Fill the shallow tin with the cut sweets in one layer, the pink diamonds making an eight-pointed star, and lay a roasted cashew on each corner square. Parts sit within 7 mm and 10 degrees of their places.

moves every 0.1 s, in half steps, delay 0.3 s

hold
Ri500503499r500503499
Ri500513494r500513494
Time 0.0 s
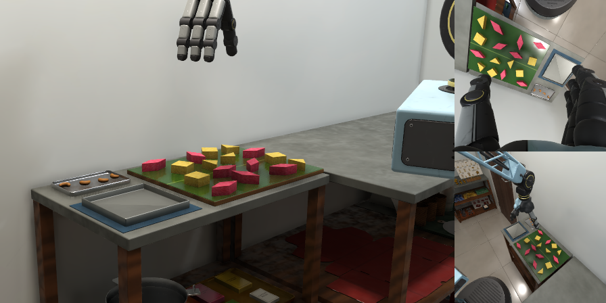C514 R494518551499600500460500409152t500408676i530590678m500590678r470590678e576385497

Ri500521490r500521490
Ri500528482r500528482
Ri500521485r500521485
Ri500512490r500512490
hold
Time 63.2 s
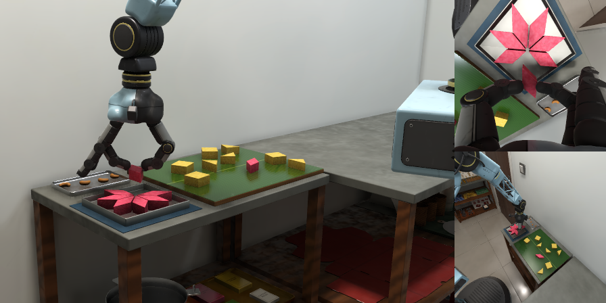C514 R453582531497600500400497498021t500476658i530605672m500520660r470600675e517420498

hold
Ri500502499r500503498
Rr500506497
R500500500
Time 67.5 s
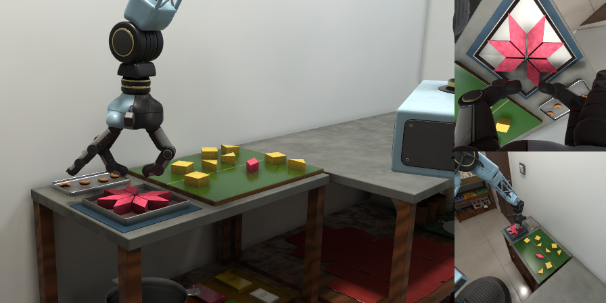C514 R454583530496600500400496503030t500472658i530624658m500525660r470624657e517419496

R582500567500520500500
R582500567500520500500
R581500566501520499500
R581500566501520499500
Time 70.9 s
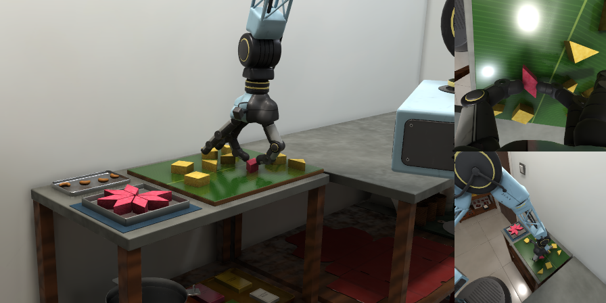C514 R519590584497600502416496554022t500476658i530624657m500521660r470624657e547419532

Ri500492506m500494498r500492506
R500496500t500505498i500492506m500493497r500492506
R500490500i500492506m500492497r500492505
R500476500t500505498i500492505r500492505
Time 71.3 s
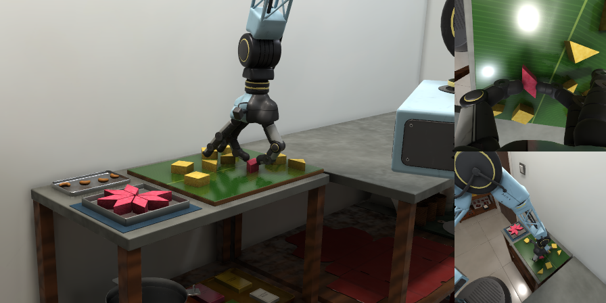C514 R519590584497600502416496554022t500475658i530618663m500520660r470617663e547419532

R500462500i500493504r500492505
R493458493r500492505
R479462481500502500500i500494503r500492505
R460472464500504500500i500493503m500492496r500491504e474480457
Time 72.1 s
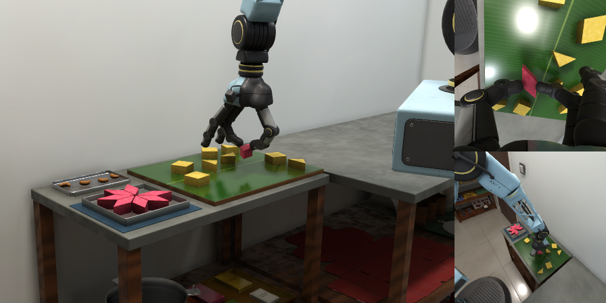C514 R513579578496600502417496556021t500476658i530600674m500520660r470598675e547412523

R417500425500508500500
R419500423500508500500
R420500424500508500500
R419500426500508500500
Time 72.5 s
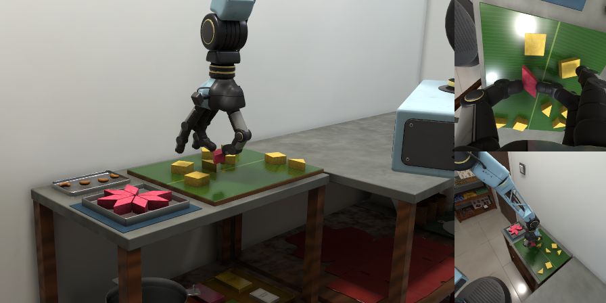C514 R495579562497600502421496561021t500476658i530596676m500520660r470595676e535411512

R419500426500508500500
R419504426500508500500
R422510429500508500500
R433518439500508500500
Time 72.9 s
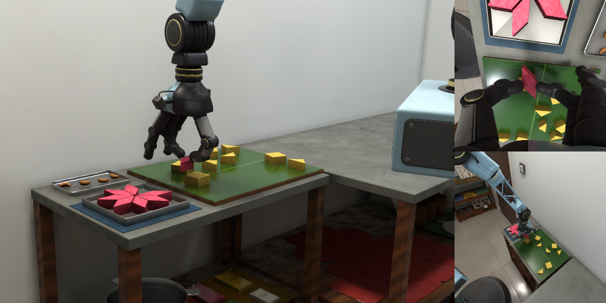C514 R477579545498600502425497566021t500476658i530596676m500520660r470595676e525413499

R451524456
R472518474500502503500
R490508491
hold
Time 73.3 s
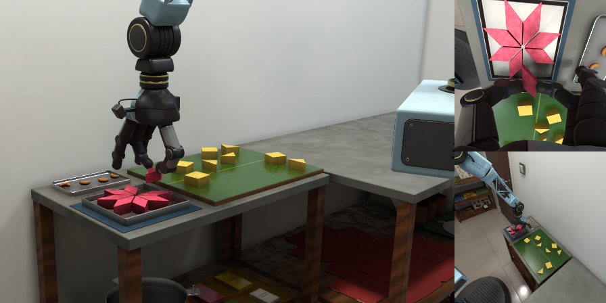C514 R462582531498600502429497571021t500476658i530596676m500520660r470595676e515417487

hold
hold
R500506500
R500512500
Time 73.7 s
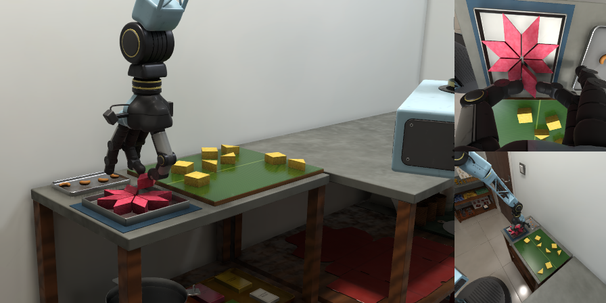C514 R459584529497600503430496571021t500476658i530596676m500520660r470595676e512419485

R500514497
R498510493
R498510493
R498510496
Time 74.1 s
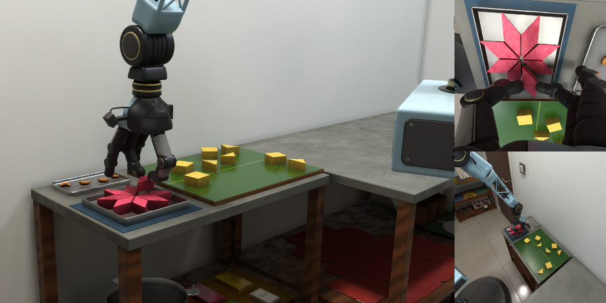C514 R459586529497600503430496571021t500476658i530596676m500520660r470595676e512419486

R499512499
R500514500
R501512501
R501506501
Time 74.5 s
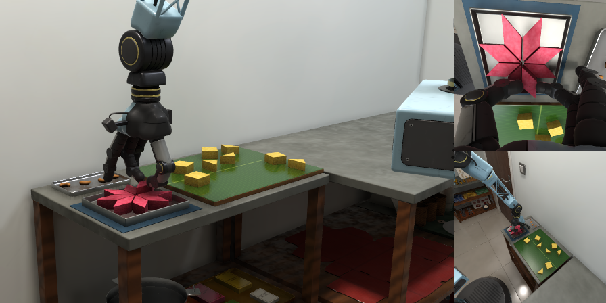C514 R459588527497600502430496571021t500476658i530596676m500520660r470595676e510421486

R500502500
hold
hold
hold
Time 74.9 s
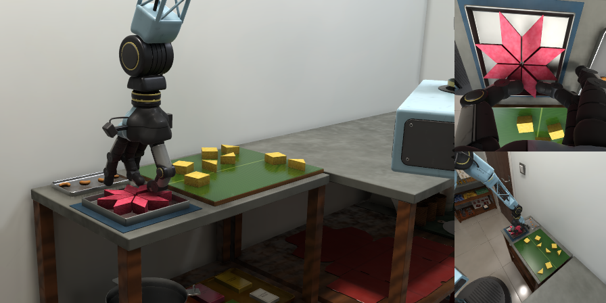C514 R459590528497600502430496571021t500476658i530596676m500520660r470595676e509422487

Rt500503499m500496499
Rt500501500m500499500
Rt500499500m500501500
hold
Rt500498500m500502500
Rt500496500i500511494m500505500r500511494
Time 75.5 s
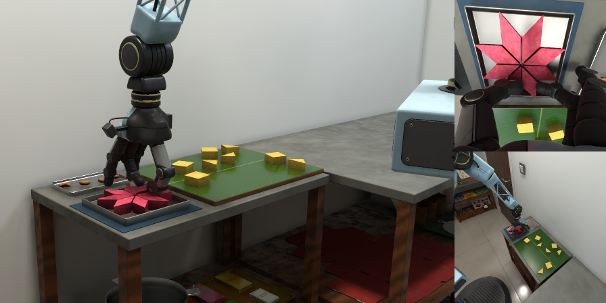C514 R459590528497600502430496571021t500476658i530596676m500520661r470595676e509423487

Rt500493500i500517491m500508500r500520489
Rt500492500i500520488m500509500r500520489
Ri500516489r500515490
Ri500511491r500512491
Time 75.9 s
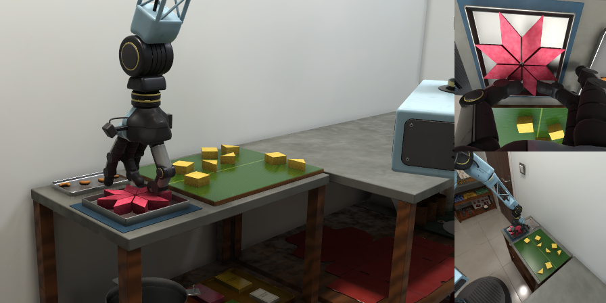C514 R459590528497600502430496571025t500474658i530597675m500522661r470596675e509423487

Ri500509492r500509492
Ri500506495r500507494
hold
hold
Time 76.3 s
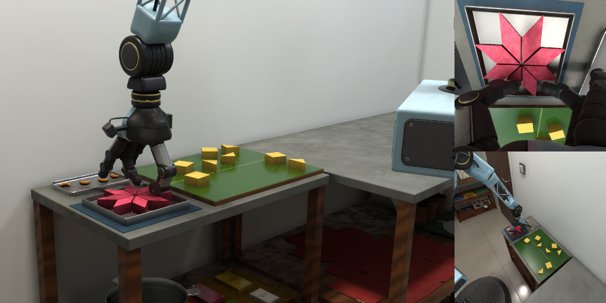C514 R459590528497600503430496571040t500467658i530618662m500531661r470617663e509423487

R500498500
R500496500
R500490500
R501478501t500501500
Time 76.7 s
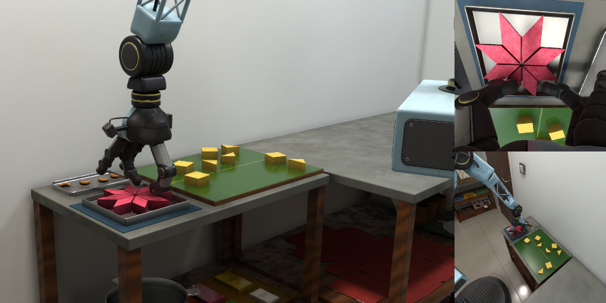C514 R459590528497600502430496571042t500466658i530624657m500531661r470624657e509423487

R503466508500496500500
R508458524500492500500
R518466546500486500500
R524482568500478500500
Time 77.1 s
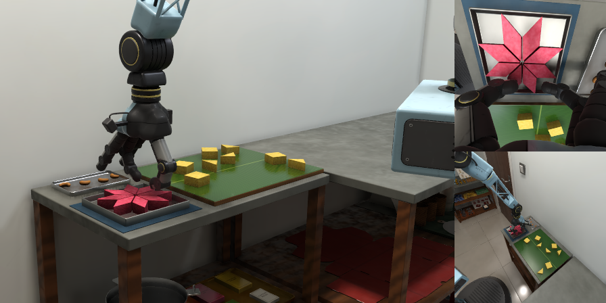C514 R459587528497600503429496571042t500466658i530624657m500531661r470624657e510421486

R531498585499474499500e521506560
R531502591499472499500e523512567
R533500592500472500500
R533498595500472500500
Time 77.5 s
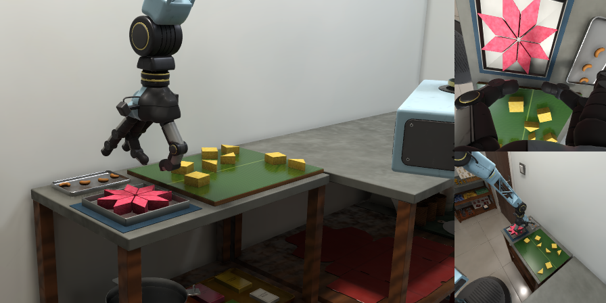C514 R463581539497600502421496561041t500467658i530624657m500531661r470624657e516417492

R533500592500476500500
R532502589500484500500
R526508575500492500500
R520516556
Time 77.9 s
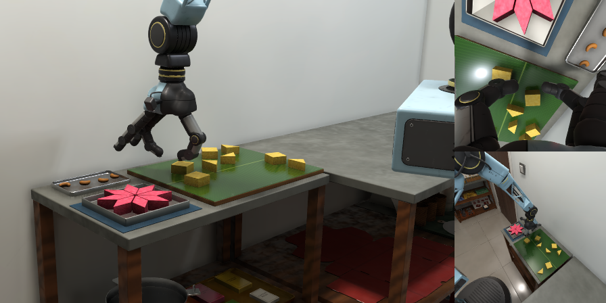C514 R470581560497600501410497542041t500467658i530624657m500531661r470624657e522420507

R510518531
R505510513501500501500
hold
hold
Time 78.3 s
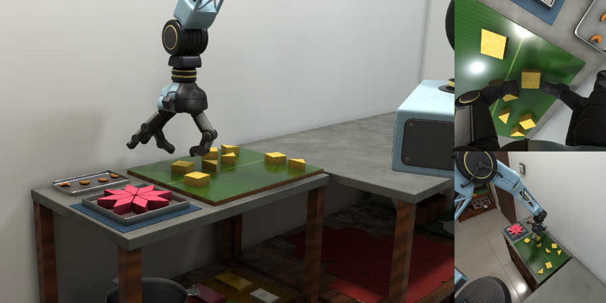C514 R475584574497600501407497537041t500467658i530624657m500531661r470624657e527424518

hold
R497512500
R496524502
R496528502
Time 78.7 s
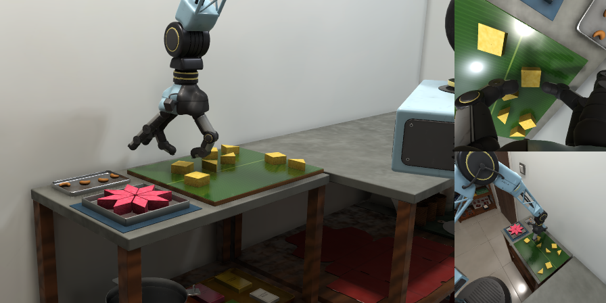C514 R476584575497600501407496537041t500467658i530624657m500531661r470624657e527425520

R499524501
R500512500
R500504500
hold
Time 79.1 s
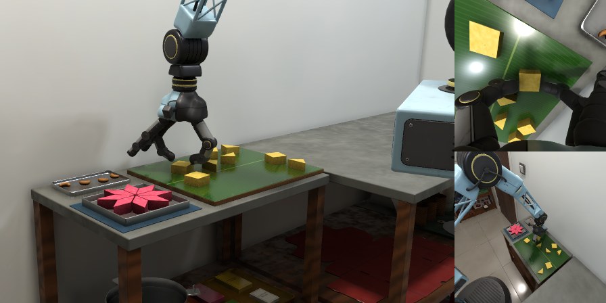C514 R475589575497600501407497537041t500467658i530624657m500531661r470624657e525428521

hold
Rt500504500m500496500
Rt500506500m500494500
hold
Rt500501500m500498500
Rt500500499i500499501m500497498r500499501
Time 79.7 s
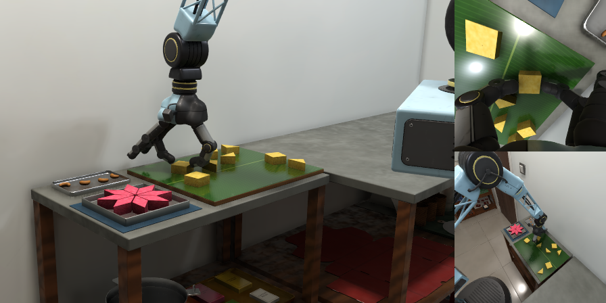C514 R475590575497600501407496537040t500467658i530624657m500531661r470624657e525429522

Rt500501498i500495504m500494497r500495504
R500496500t500502498i500493506r500494505
R500488500t500503498i500492506r500493506
R500476500t500504499i500492506m500494498r500493506
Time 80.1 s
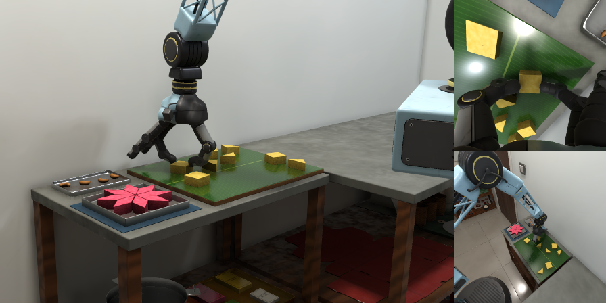C514 R475590575496600501407496537034t500470658i530624658m500527660r470624657e525429521

R500464500t500505499i500492506m500493498r500492506
R498458490t500505498i500492505m500492497r500492506
R494460471t500506498i500492505r500492505
R479470449500504500500i500492505m500491497r500492505
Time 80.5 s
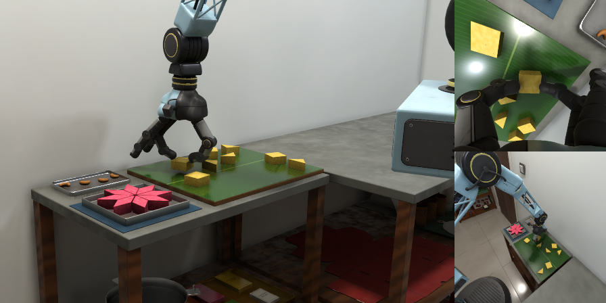C514 R475586576496600501407496537034t500469658i530615665m500527660r470616664e526427521

R464486429500510500500i500492505r500492505
R454498417500520500500i500492505r500492505
R448500412501530499500i500493504r500493504
R449504410500536497500
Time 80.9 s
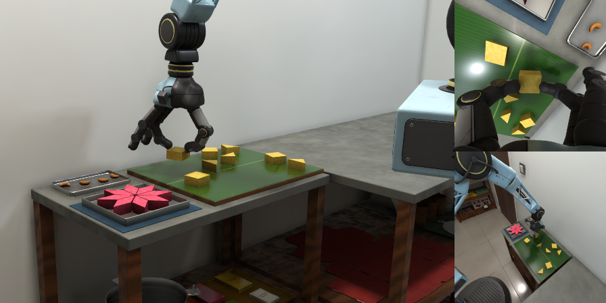C514 R472579568496600501408496539034t500470658i530606671m500527660r470606670e527421515

R449512410499538499500
R457520426500532500500
R469522448500522500500i500499500r500498501
R483518468500512500500
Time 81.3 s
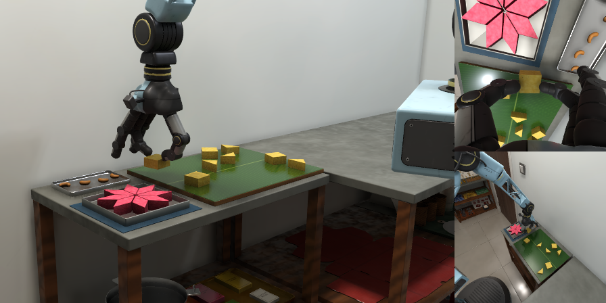C514 R461580548497600502420497560034t500470658i530598675m500527661r470599675e518420500

hold
Ri500498501
R500500500499500501500
R500500500
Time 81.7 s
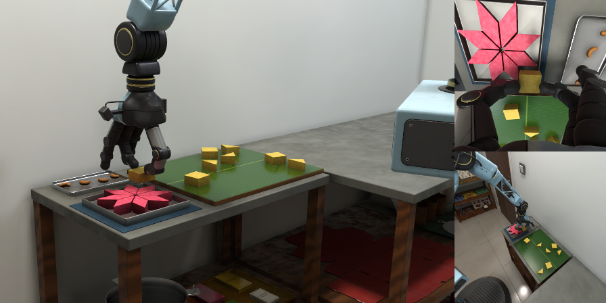C514 R455584538498600503430497571034t500470658i530597676m500527661r470598676e511422491

hold
R500502500
R500510500
R500514497
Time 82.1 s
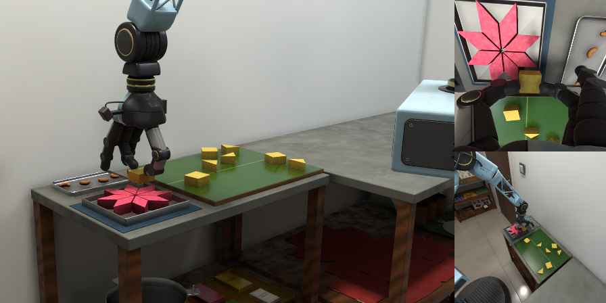C514 R455584538497600502430497571034t500470658i530595676m500527661r470597676e511422491

R500512494
R501510493
R501508496
R500510497
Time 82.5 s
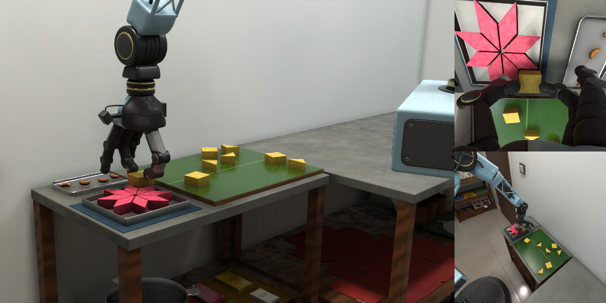C514 R455586537498600502430497571034t500470658i530595677m500527661r470597676e510423491

R500514500
R500512500
R500508503
R500504503
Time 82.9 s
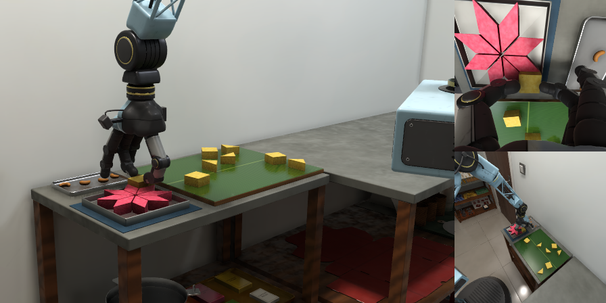C514 R455589536497600502430497571034t500470658i530595677m500527661r470597676e509425491

hold
hold
hold
Rt500503499m500496498
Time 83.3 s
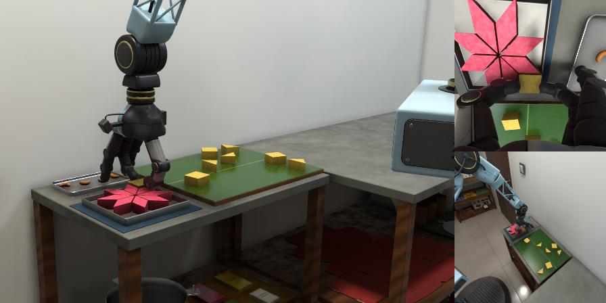C514 R455590537497600502430497571034t500470658i530595677m500527661r470597676e509426492

Rt500501500m500499500
Rt500499500m500501500
hold
Rt500498500m500502500
Rt500496500i500512493m500504500r500511494
Rt500498500i500517491r500516490
Ri500519489m500503499r500516490
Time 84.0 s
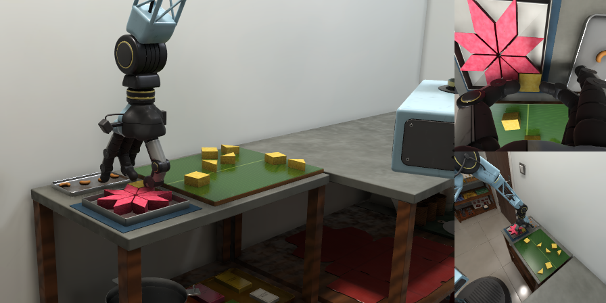C514 R455590537497600502430497571035t500469658i530595677m500527661r470597676e509426492

Ri500517488m500501499r500515490
Ri500512491r500513490
R501492501i500510492r500510492
R501478501i500506495e505486486
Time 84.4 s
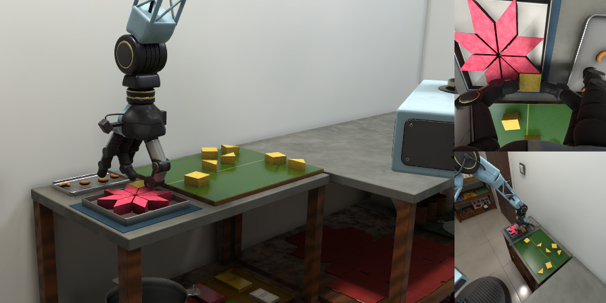C514 R455590537497600502430497571040t500467658i530610669m500531661r470610668e509426492

R507464507r500503497e515476487
R516456518i500501499
R533464541500498500500i500503497
R553482564500496500500
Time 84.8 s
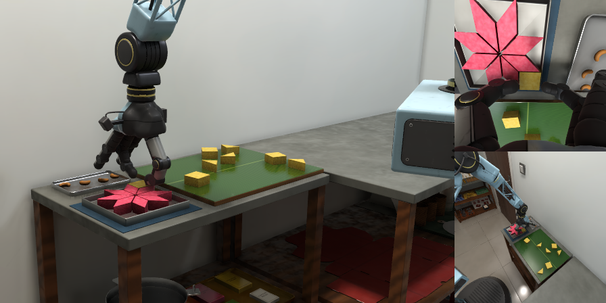C514 R455588537497600502430497571041t500467658i530624658m500531660r470623658e509425491

R565496578500496500500
R569500582500496500500
R569500582500496500500
R570500583500494500500
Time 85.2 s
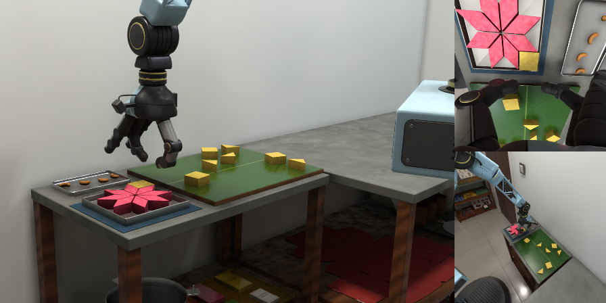C514 R462581546497600503429496570041t500467658i530622659m500531660r470624657e515420495

R569500585
R569500585500496500500
R570500583500496500500
R570498583501496499500
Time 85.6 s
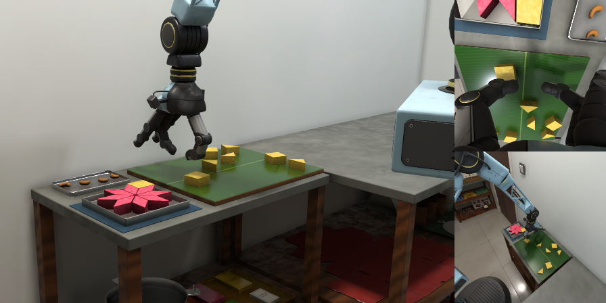C514 R477581564497600502426496567041t500467658i530623659m500531660r470624657e524419508

R569500582501494499500
R566502579
R557508571500496500500
R541516550
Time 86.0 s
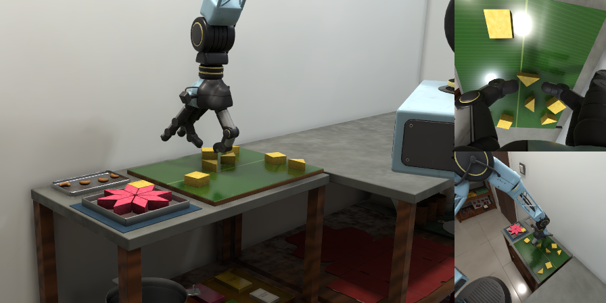C514 R492581582497600502424496565041t500467658i530623659m500531660r470624657e533420520

R523516529
R510510509
hold
hold
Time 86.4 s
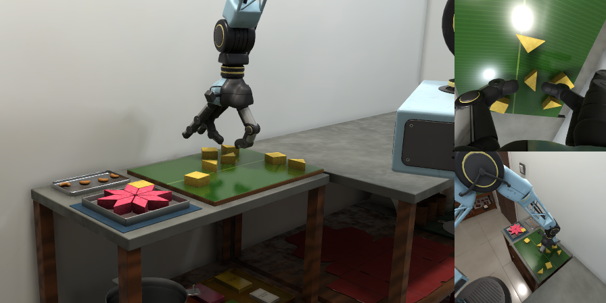C514 R504583597497600502422496562041t500467658i530623659m500531660r470624657e541423531

hold
R497512503t500504500i500502498m500497500
R496524504500498500500t500506500m500495500
R497528503
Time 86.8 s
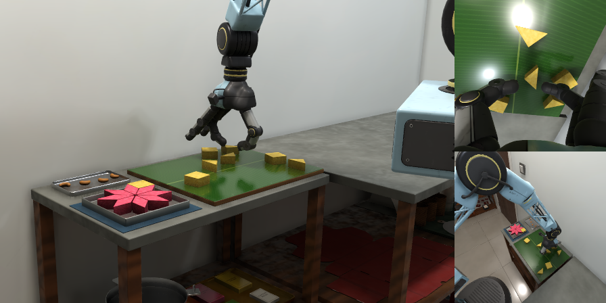C514 R506584598497600502422496562041t500467658i530623659m500531660r470624657e541424532

R499522501t500500499m500499500
R500514500t500501499i500501499m500497499r500497503
Ri500503497m500498500r500501500
Rt500500499i500503497r500500501
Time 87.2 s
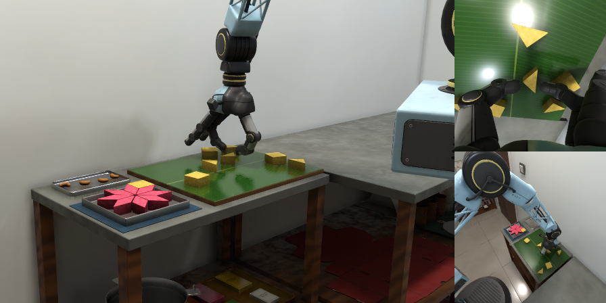C514 R505588599497600502421497561033t500471658i530622660m500527660r470624657e540427534

Rt500502499i500501499m500495498r500496503
Rt500502500i500504496m500498500r500500499
Rt500504501m500496501r500502498
Rt500504501m500497501
